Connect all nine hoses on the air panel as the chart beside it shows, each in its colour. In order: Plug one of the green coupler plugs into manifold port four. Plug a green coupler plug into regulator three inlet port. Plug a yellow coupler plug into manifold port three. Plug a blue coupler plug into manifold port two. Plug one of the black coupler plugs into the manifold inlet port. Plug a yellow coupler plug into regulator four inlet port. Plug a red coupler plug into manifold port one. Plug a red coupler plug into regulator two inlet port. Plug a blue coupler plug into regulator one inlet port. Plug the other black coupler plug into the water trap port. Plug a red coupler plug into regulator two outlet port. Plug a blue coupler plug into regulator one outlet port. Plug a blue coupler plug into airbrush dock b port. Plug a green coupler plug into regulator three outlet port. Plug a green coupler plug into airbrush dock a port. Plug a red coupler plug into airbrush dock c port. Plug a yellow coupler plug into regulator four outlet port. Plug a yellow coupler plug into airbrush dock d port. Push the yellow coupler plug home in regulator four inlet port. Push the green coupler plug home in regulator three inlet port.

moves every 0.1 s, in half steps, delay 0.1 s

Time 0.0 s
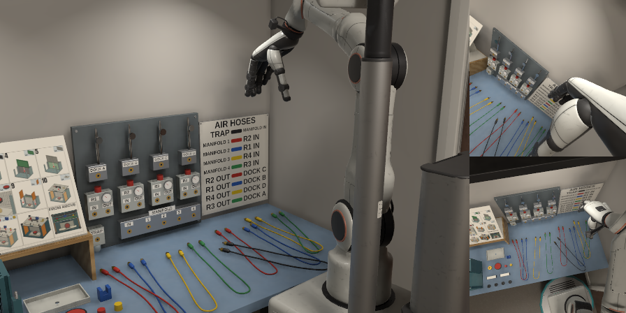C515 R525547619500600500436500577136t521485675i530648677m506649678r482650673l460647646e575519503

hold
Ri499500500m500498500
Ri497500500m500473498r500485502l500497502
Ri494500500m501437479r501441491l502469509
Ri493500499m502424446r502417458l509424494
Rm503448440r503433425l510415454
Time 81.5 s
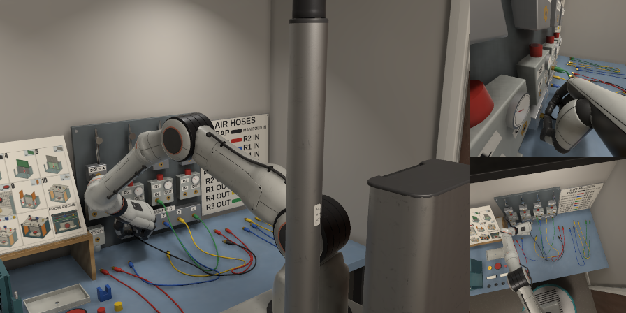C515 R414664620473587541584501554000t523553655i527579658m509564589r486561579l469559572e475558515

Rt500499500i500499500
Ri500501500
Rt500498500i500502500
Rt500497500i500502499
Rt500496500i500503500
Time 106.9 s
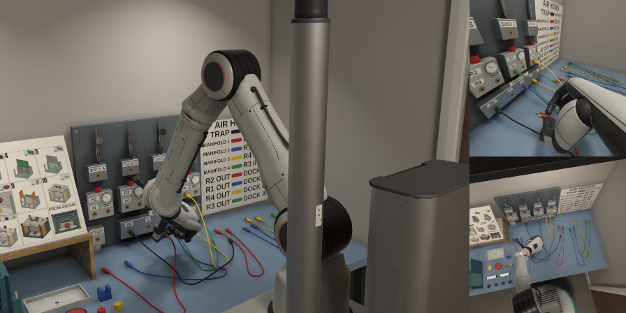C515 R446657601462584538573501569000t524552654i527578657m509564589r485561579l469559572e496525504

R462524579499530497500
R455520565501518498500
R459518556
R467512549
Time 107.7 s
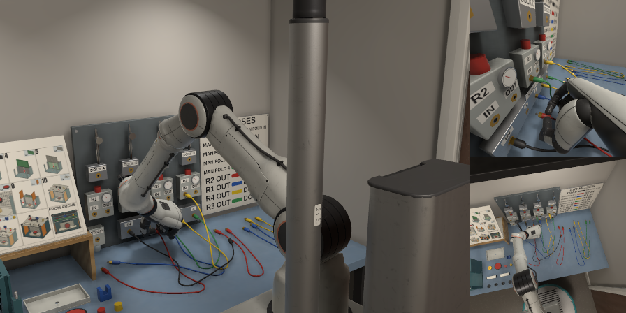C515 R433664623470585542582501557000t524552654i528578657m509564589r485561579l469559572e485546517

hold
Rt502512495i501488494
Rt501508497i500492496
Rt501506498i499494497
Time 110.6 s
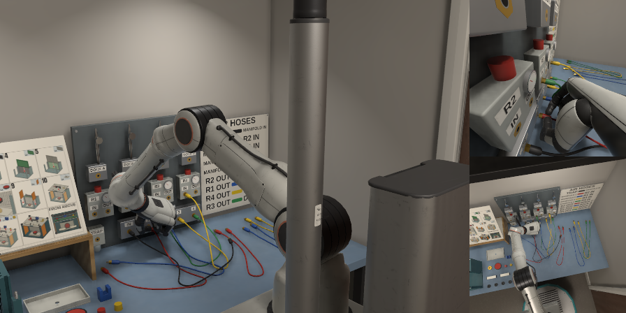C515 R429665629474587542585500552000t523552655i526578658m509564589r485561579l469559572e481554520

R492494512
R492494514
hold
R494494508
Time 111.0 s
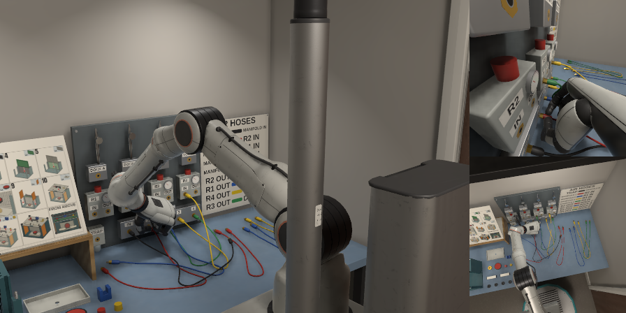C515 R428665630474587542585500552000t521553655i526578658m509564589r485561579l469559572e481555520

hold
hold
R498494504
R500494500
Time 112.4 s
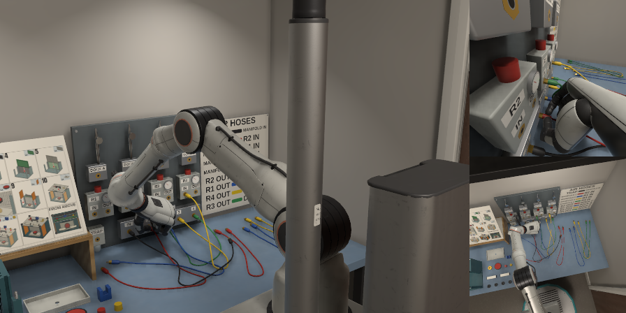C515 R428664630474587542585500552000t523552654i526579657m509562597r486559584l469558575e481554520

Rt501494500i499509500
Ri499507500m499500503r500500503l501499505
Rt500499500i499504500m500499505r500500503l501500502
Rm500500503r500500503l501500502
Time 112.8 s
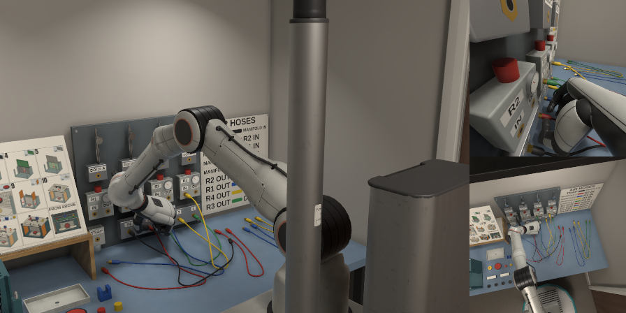C515 R429664629474587543585500552007t524546654i525588656m509562602r486558590l469556583e481554520

R507496494m500501502r500500503
R513492486r500499502
R520486476i500499500r500499502
R526482466m500500501
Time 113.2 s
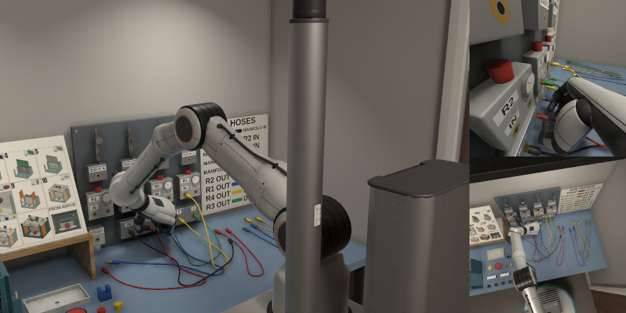C515 R431663627474587542585500552008t524547655i525589657m509562605r486557593l470556585e482550518

R536474455i500497500
R543470445
R547464434498498499500
R552460423496492498500i500499500
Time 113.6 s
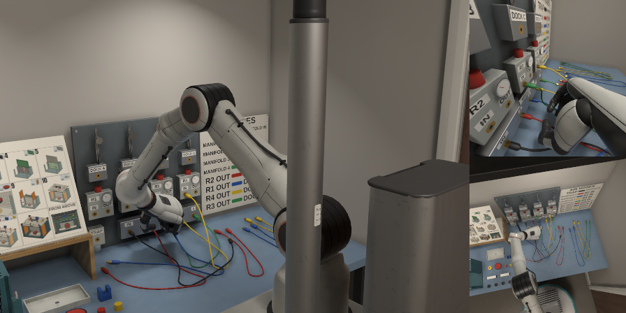C515 R439656614473586542585500553007t524547655i525587657m509562605r486557594l470556585e488537511

R541462413494484495500
R517472404493474492500
R483488402491468491500
R453506409489468491500
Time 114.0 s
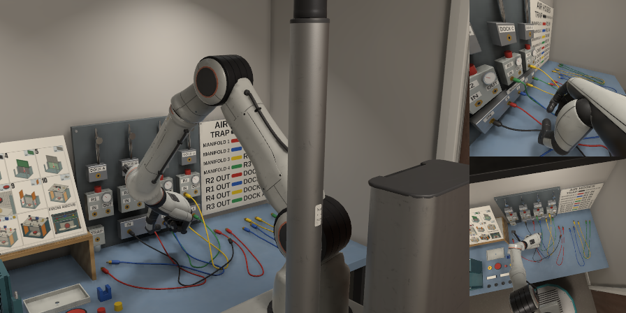C515 R442651594470589534574500567006t524547655i525587657m509562605r486557594l470556585e496523499

R436516412491468491500
R434520413493470492500
R434522413494478495500
R435526416495488498500
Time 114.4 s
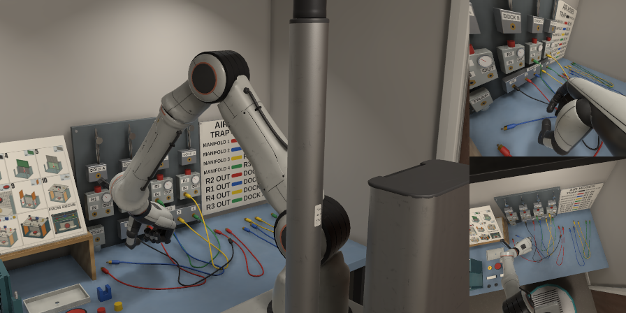C515 R427655575469593522559500581006t524547655i525587657m509562605r486557594l470556585e492523492

R441530425
R449534438
R465538456
R480544476
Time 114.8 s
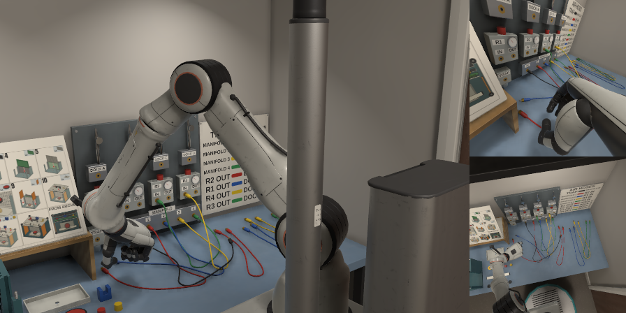C515 R415663561470593521557500582006t524547655i525587657m509562605r486557594l470556585e483528489

R493540490
R499530497
R503516499
hold
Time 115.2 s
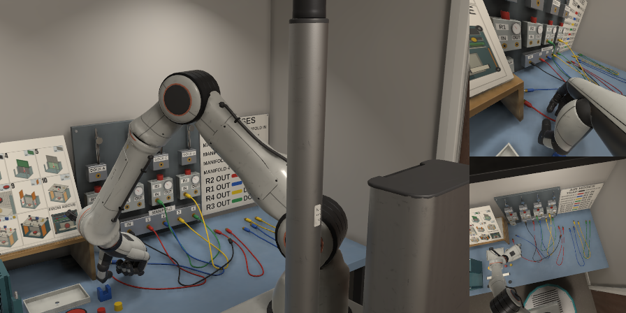C515 R414670560469593521557500582006t524547655i525587657m509562605r486557594l470556585e479532490

hold
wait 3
R504498502
hold
hold
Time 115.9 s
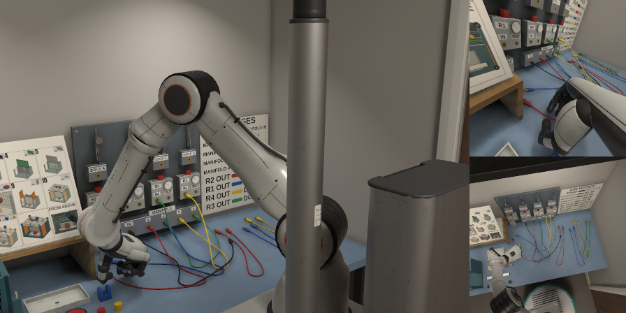C515 R414670560469593521557501582006t524547655i525587657m509562605r486557594l470556585e479532490

hold
R507506510
R511516518
R510520516
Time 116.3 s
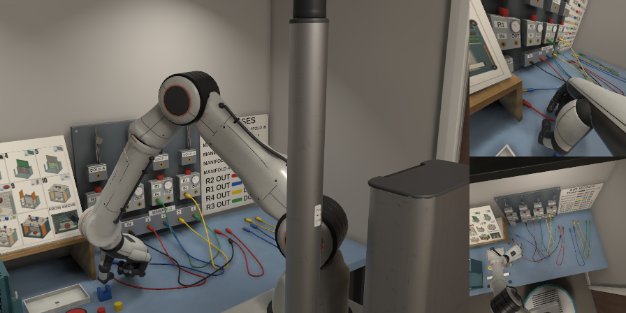C515 R415672562469593521557501582006t524547655i525587657m509562605r486557594l470556585e478533491

R506516505
R503512499
R503510499
R503504499
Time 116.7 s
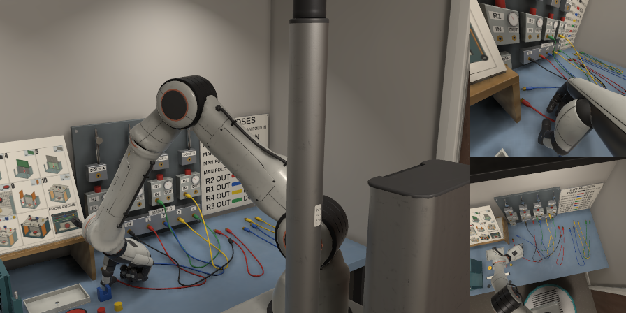C515 R416676563469593521557501582006t524547655i525587656m509562605r486557594l470556585e477535492

R503502499
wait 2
Rt500504500i501495500
hold
Rt500504500i500495500
Rt500503500i500496500
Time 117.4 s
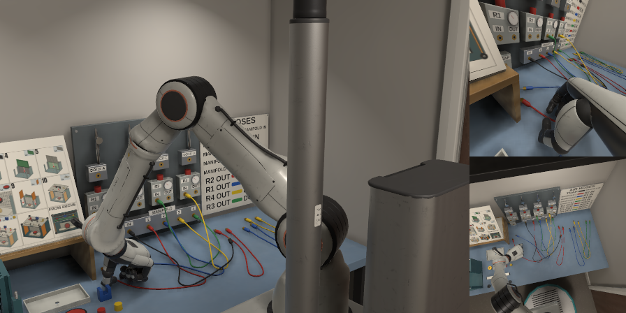C515 R416676563469593521557501582001t525550654i526583656m509562605r486557594l470556585e477535492

Ri500496501
Rt499503501i500496501
R503502499t499503500i500496500
Rt500504500i501495500
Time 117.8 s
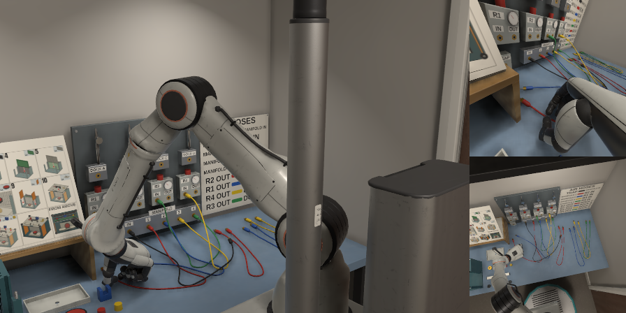C515 R416676563469593521557501582000t525553654i526578657m509562605r486557594l470556585e477535492

R503502499t500504500
hold
Rt499503500i500495499
Rt499504500
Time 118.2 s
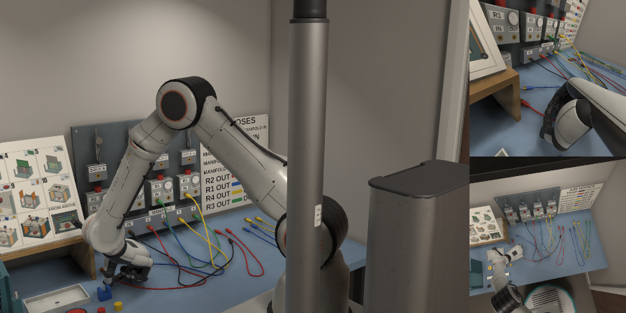C515 R415676563469593521557501582000t525556654i527575657m509562605r486557594l470556585e477535492

Rt500499500i500499499
R503502499t500503499i501497498m500500499r500500499l500500499
Rt500505498i501494497m500500496r500500496l500500496
Rt500506497i501493496m500499495l501500496
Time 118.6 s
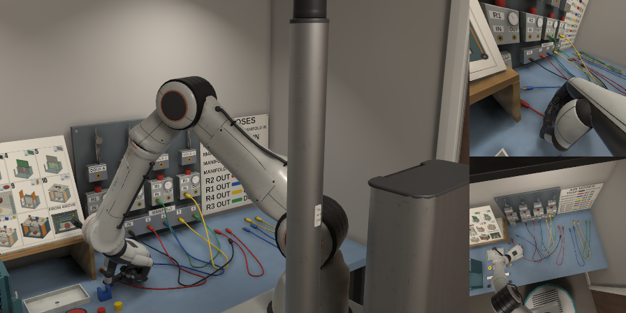C515 R415676563469593521557501582000t525556654i527574657m509562605r486557593l470556584e477535492

Rm500500495r500500496l501501496
Rm500500495r500500496l501501496
Rm500500496r500500496
Rm500500496r500501496l501501497
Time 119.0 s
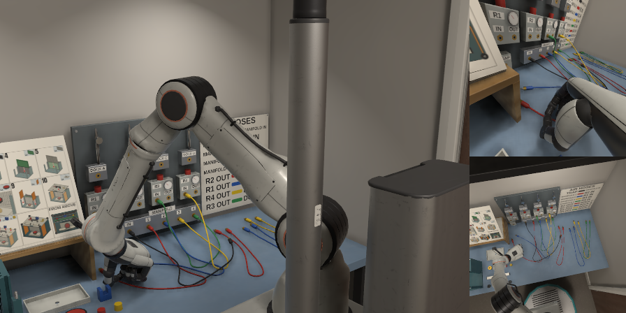C515 R415676563469593521557501582000t525556654i527574657m509562598r486557587l470557579e477535492

Rm500500496r500501496l500501497
R503492499m500500496r500501496l500501497
R503482499m500500496r500501496l500501497
R503474499t500506498i501494497m500501496l500501497
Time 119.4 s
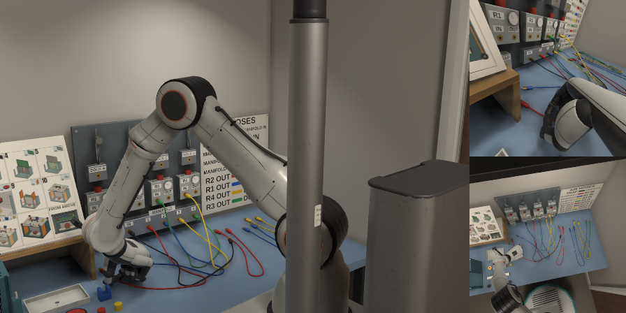C515 R415675563469593521557501582000t525556654i527574657m510562593r486558583l470558575e478534492

R503470499t500504499i501496498r499502498
R502476501t500503499m499501501r499502500l500500501
Rm499500503r499501502l501499502
Rm500500504r500500503l501499503
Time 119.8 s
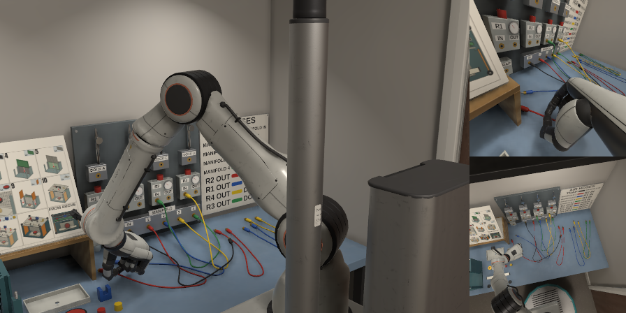C515 R415670563469593521557501582000t525556655i527574657m509563591r486560581l469559573e480532491

R503498499
Rm500500502
Rr500500501
hold
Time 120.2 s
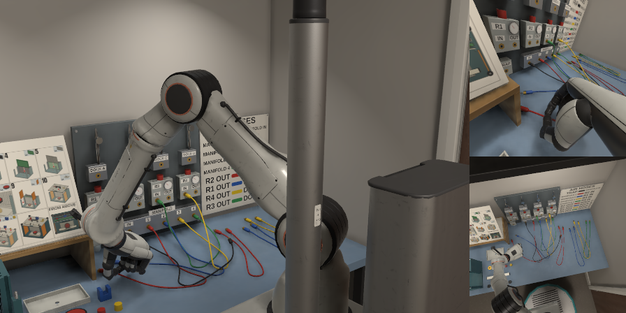C515 R416670563469593521557501582000t525556655i527574657m509563594r486559584l469558576e480532491

R504492500m500500501
R509486500l501500501
R518486499
R529488500
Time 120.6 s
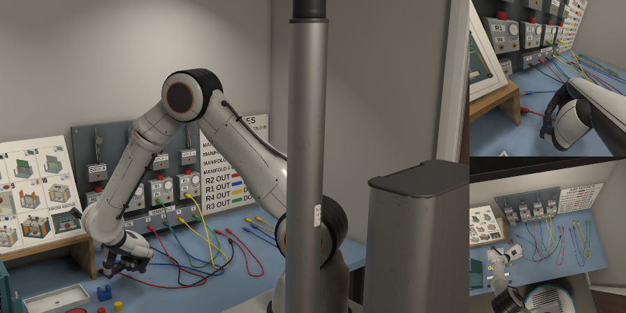C515 R416669563469593521557501582000t525556655i527574657m509563595r486559584l470558576e481531491

R540492498
R550494496
R559500496501500498500
R564502498t500504498m500500499r500500499l500500499
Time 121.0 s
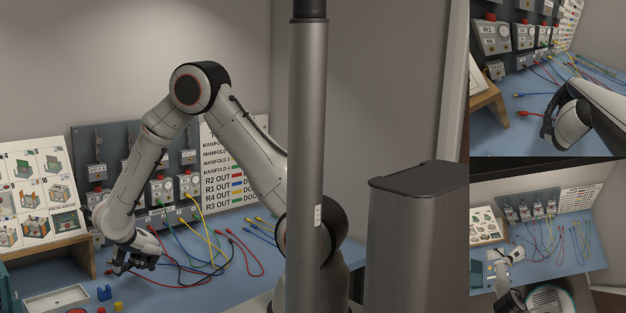C515 R424667562469593521557501582000t525556655i527574657m509563595r486559584l470558577e485527490

R558510498i501495497m500500498r500501498l500500498
R547516497t500505498i501494497m500501496r499501497l500501497
R532524497t500506497i501494496r499501497
R516524498i501493496m500501497r500501497l500501498
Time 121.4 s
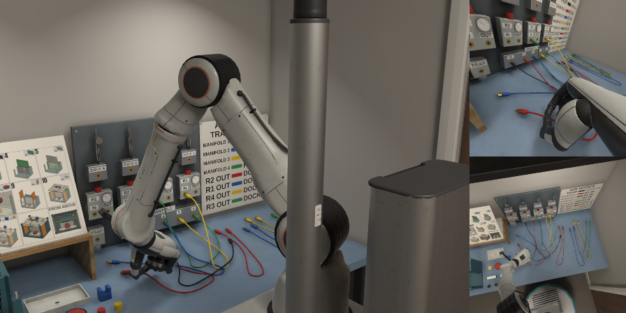C515 R436669561469593521557500582000t525556655i527574657m509563593r486560583l469558575e489524491

R507520499t500505497i501494496r500501498
R503514499t500503498i501496497
Rt500503499i501496498m500499502r500499501l501499501
R503500499m500499503r500499503l501499502
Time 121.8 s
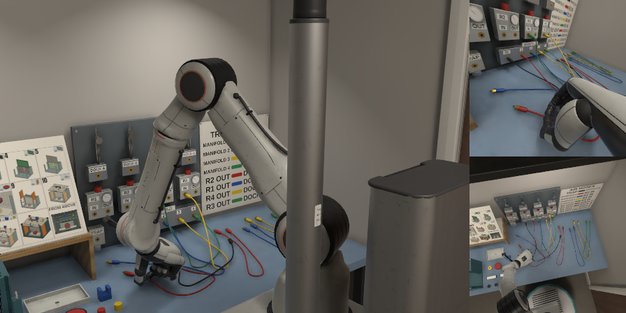C515 R438674561470593521557500582000t525556655i527574657m509564590r486561580l469559573e487526492

Rm500499504r500499503l501499503
hold
Rm500500502r500500501
Ri500497498r500500501l501500501
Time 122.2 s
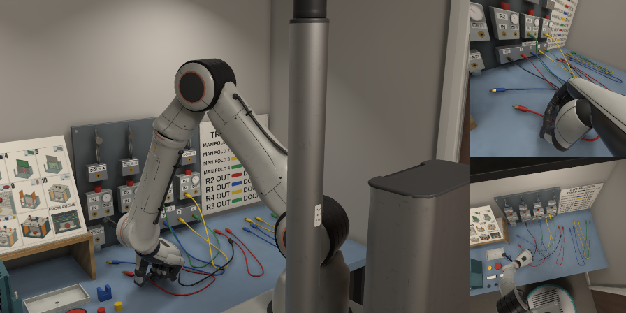C515 R438674561470593521557500582000t525556655i527574657m509563594r486560583l469558576e487526492

Rt500499499i500501498m500500503r500499503l501499502
Rt500493499i499509499m500501505r500497505l500500504
Rt499489500i498514499m499501506r500499504l501498507
Rt499490501m499502505r500500503l500498506
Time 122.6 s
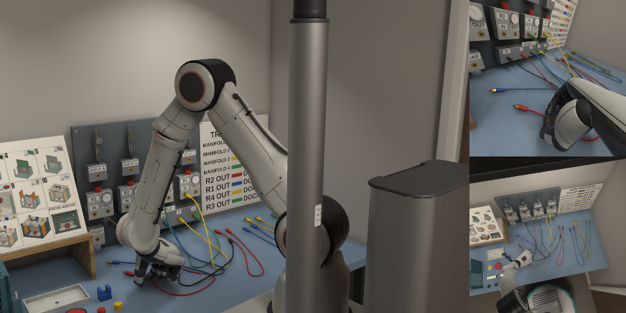C515 R438674561470593521557500582000t525552654i526580656m509563598r486557588l469557579e487526492

Rm500500503r500500503l501498504
Rm500500502r500500503l500500502
Rm500499502r500500503
Rm500499502r500500503
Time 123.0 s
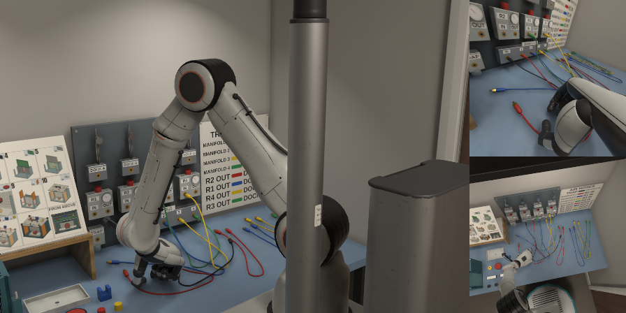C515 R438674561470593521557500582011t524544655i525588656m509564602r486557591l470555584e487526492

hold
Rm500499502
hold
hold
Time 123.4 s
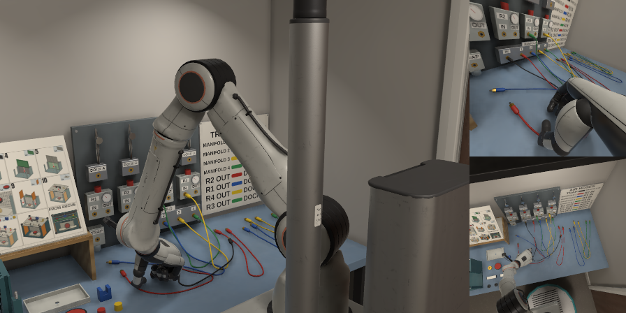C515 R438674561470593521557500582010t524544655i525589656m509562605r486557594l469556585e487526492

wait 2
R503490499
R503482499
R503472499502498501500
R502468501
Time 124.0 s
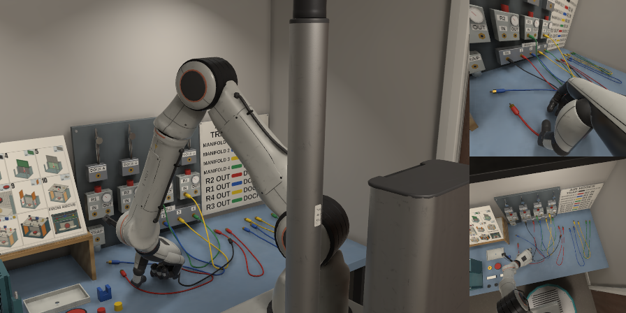C515 R438672561470593521557500582010t524544655i525589656m509562605r486557594l469556585e489524491

R502478501500500500500
R502490501
hold
hold
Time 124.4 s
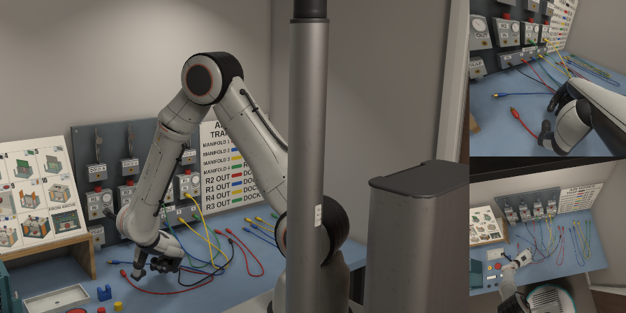C515 R438668561470593521557500582010t524544655i525589656m509562605r486557594l469556585e490523490

R503488499
R500474500
R490464507501504503500
R476462513504508506500
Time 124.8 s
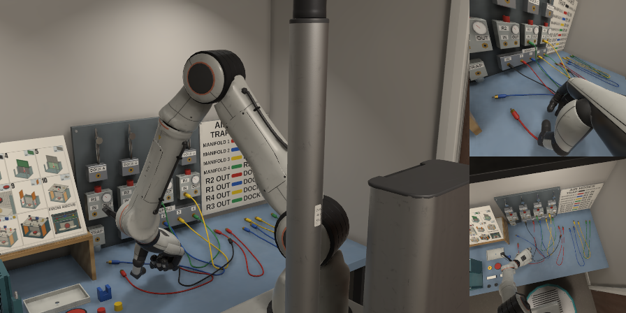C515 R437665561469593522557500582010t524544655i525589656m509562605r486557594l469556585e493521489

R455472522508514512500
R439488528512520517500
R432506524514524517500
R436520515515522516500
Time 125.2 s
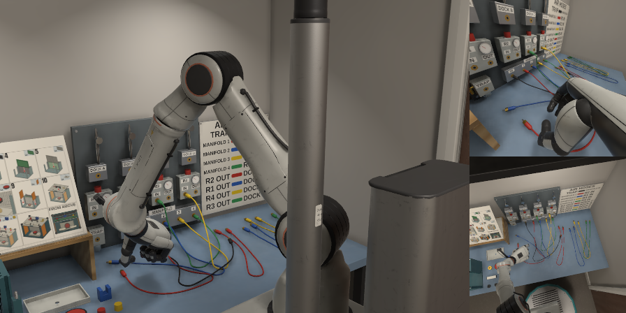C515 R428660566465588530565500576010t524544655i525589656m509562605r486557594l469556585e489524489

R454532505512516512500
R478540501507510508500
R494534499
R500524500
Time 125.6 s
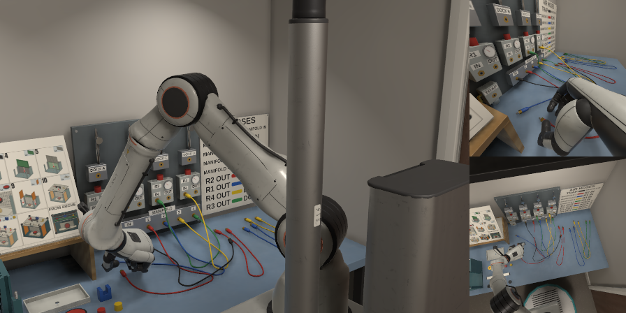C515 R417667569463582543575499566010t524544655i525589656m509562605r486557594l469556585e476536491

R503510499
hold
hold
R508504501500502500500
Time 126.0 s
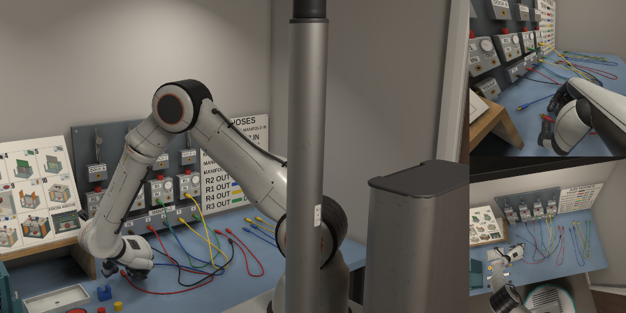C515 R417670569462582543575500566010t524544655i525589656m509562605r486557594l469556585e475537491

R512512503500504500500
R507516503
R504516502
R503518499
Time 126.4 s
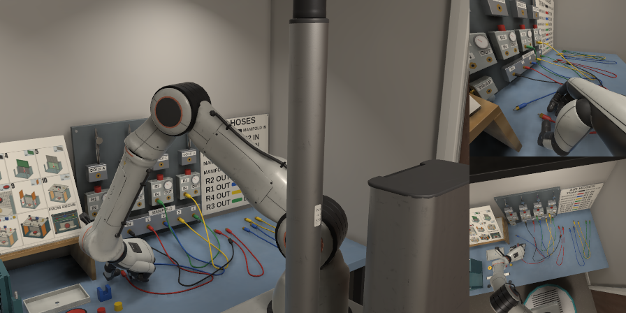C515 R418673570463582544576499565010t524544655i525589656m509562605r486557594l469556585e474539492

R503518499
R502510501
hold
Rl501500500
hold
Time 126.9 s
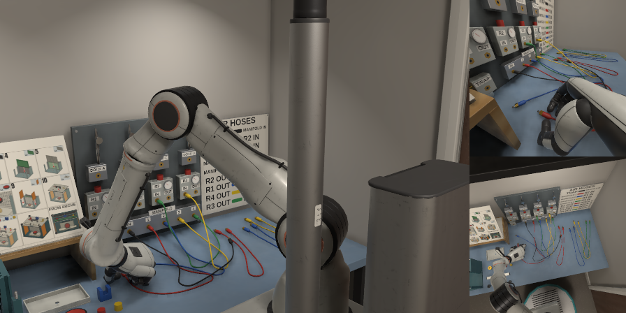C515 R418675570463582543576500565009t525545654i525589656m509562605r486557594l470556585e473540493

Rt500502500i500498500
Rt500504500i501496500
R504502500
Rt499503500i500496500
R503500499t499503500i500496500
Ri500496500
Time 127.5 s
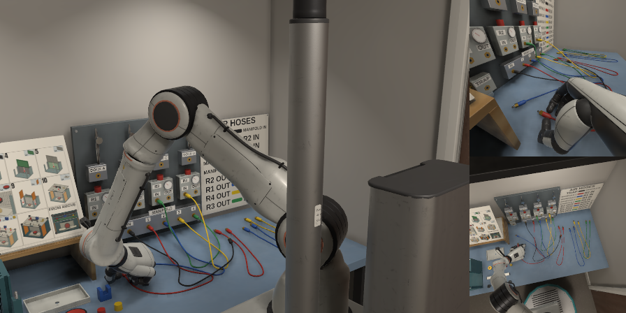C515 R418675570463582543576499565003t525548654i525584656m509562605r486557594l470556585e473540493

Rt499503500i500495500
Rt499503500i500495500
Rt500499500i500499500
R504502502t500503498i501497497m500500499r500500498l500500498
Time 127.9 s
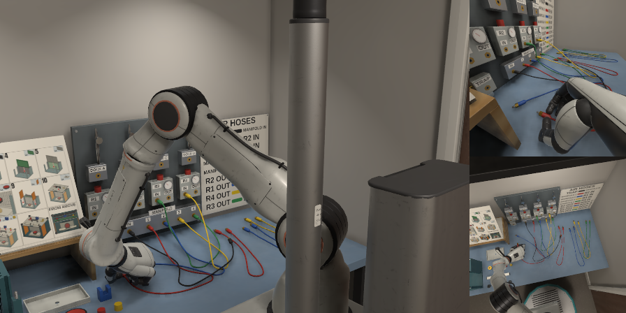C515 R418675570463582543576499565000t525550655i526580657m509562605r486557594l470556585e473540493

Rt501508496i502493495m500499495r500500496l500500496
Rt501511495i502490494r500500496l501500496
R503500499i501491496m500500495r500500496l501501496
Rt501510496i501490496m500500495r500500496l501501496
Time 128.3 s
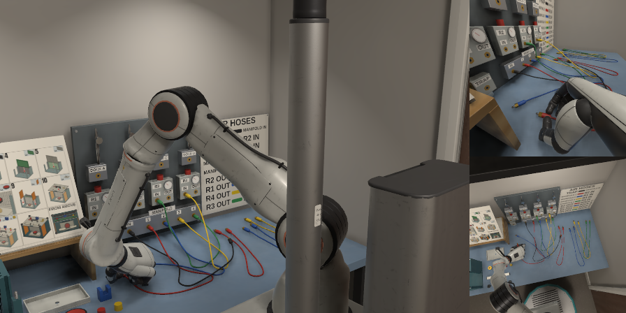C515 R418676570463582543576499565000t525552653i526579655m509561601r486557590l470556581e473540493

Rr500500496
Rm500500496r499501496l500501497
Rm500500496r499501496l500501497
R503496499
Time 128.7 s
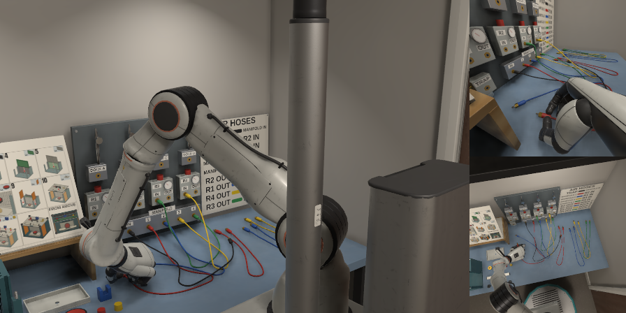C515 R418675570463582544576499565000t525552653i526579656m509561595r486558585l470557577e473540493

R503490499m500501496r500501496l500501497
R503482499t501509497i501492496
R504470500t501505498i501496498m500501497r500502497l500501498
R504458502t501504498i501497498m500502498
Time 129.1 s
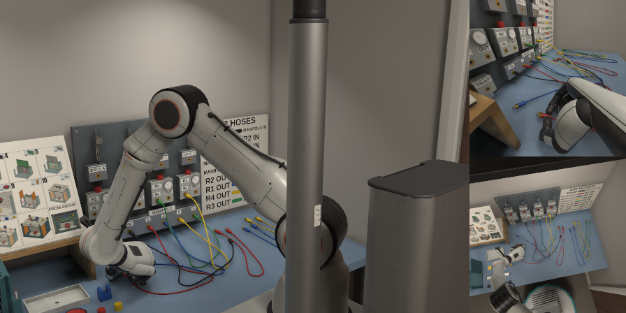C515 R418674570463582544576499565000t524552654i526579656m509562591r486559581l469559573e473539492

R505446504r499502499
R503438512t501504499r499502499
R503436537i501495498
R506442564500502500500t501506498i501494497
